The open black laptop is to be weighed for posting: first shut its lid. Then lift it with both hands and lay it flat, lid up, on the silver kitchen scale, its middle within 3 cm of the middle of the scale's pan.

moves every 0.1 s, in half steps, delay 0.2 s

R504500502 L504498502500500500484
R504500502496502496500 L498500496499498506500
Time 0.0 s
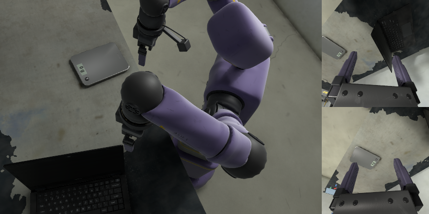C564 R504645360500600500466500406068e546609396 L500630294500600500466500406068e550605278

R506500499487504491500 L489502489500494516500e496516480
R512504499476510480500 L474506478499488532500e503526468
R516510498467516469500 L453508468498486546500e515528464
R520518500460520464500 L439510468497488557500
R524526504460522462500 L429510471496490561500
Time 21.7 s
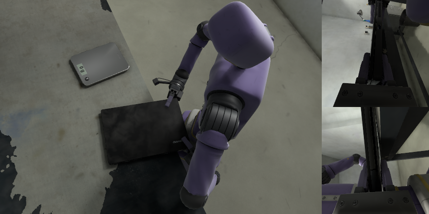C564 R532735361462502408501600501020e569691433 L549735327440501580502600500020e549692269

R500448496489506511500e505488510 L495456494495504515500
R497450490489510511500 L489456489497508514500
R497456486489512511500 L484462481499510512500
R497466486491510509500 L484472481499512510500
R499476488491508507500 L487482485499510510500
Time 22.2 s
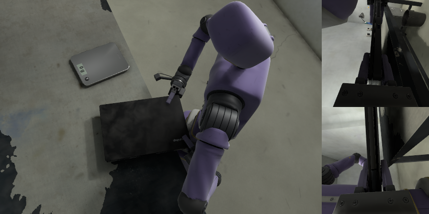C564 R532725359458501409498600502020e571686437 L548725326443501582498600498021e545684264

R501478492 L493490491
R502484498490500505500
hold
hold
R498490504490500505500 L494498505499502508500
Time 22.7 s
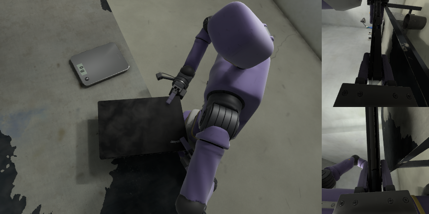C564 R531721357452500412496600503020e575687438 L545721322448500586497600498021e542677261

R493490509490504505500 L487498509499504508500
R484488520490508505500 L473496517499508508500
R475488529490510505500 L460496526499512508500
R466488540490514505500 L447496537499514508500
R460488548491518507500 L438496546499516508500
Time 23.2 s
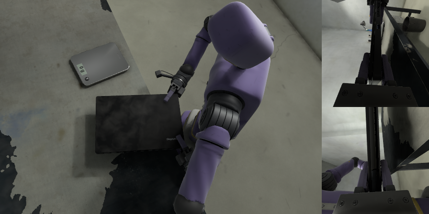C564 R528721360448500415496600503020e576686438 L540721325453500588497600498021e541675260

R457488556491520507500 L431496553501518508500
R455488559491520507500 L429496557501518508500
R458488560491520509500e492496501 L430496561501518510500e464514526
R460488562491522509500e492498501 L432498565501518510500e459522532
R462488566493522507500e494500501 L434496569501518508500e457526538
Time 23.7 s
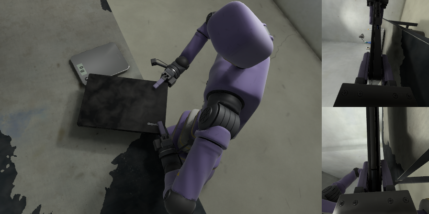C564 R516721375433500425497600503020e577684440 L521721338471501596497600498021e534673262

R464488568493522507500e494500499 L437496570501518508500e454526547
R464488568493522509500 L437496574503518510500
R467490570495522509500 L439498576503516510500
R469490573495522509500 L441496580503516508500
R471488573495522511500 L444496584503516508500
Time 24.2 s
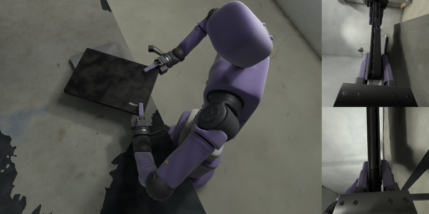C564 R506720393421500439497600504021e578681442 L504721355491500600497600499021e522678273

R475488571495522511500 L450496581503514508500
R478488564495520511500 L457494575503512508500
R483492552497516508500 L466498562503510506500
R488496537497512506500 L476502546502506504500
R494500521496508504500 L487506529500502500500
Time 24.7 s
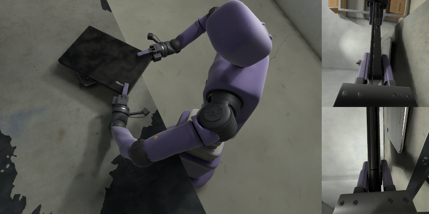C564 R498721413410499456498600503021e579680443 L489721376510500599496600501021e509682296

R497504508494506503500 L494508517500498500500
R498506500494502503500 L499512508500496498500
R500508498494502501500 L502514504500496498500
R502508496494502501500 L502514502500496498500
R502508496494500501500 L504514502498496496500
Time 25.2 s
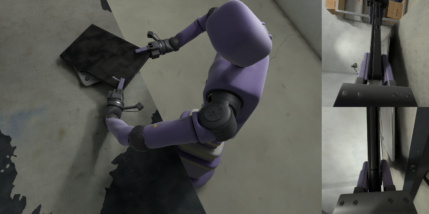C564 R496724419408504461504600501021e578680442 L484725383516501599503600498021e508684308

R500504496496500500500 L502510502496498496500
R500502496496500500500 L502508502
L502506502498498500500
hold
hold
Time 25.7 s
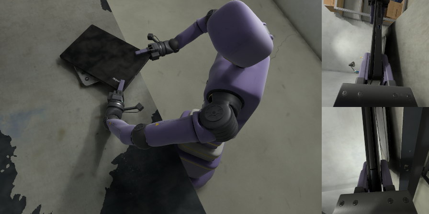C564 R496727419408505462506600499020e577682441 L485727383515501599506600498020e509687311

R500498496498500502540 L502502502498498502540
R500498496498500504540 L502502502498498504540
R500496496500500504540 L502500502498498504540
R500496496500500504534 L502498500500498504538
R500496498500500504500 L502498498502500504500
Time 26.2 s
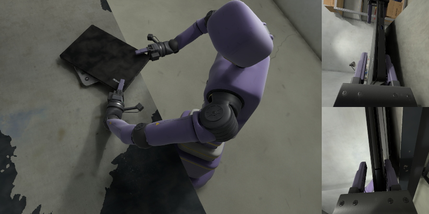C564 R496728419408504462505600499042e576683441 L485728384514502599505600498037e509687312

R500496498500502504500 L504498498502500504500
hold
R500502500 L502502496
R508502503502500498500 L501502486
R521500508 L499502472
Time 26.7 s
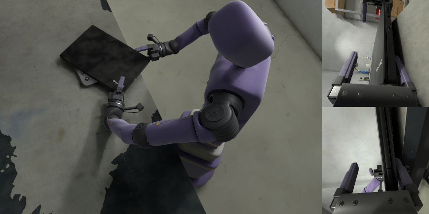C564 R496727419408501462501600499068e576684440 L485727384514500599501600499067e510688312

R539498512e515486511 L496502454
R550496515 L494502442
R550490515 L494494438
R548478515 L494482442
R544454514 L495456452
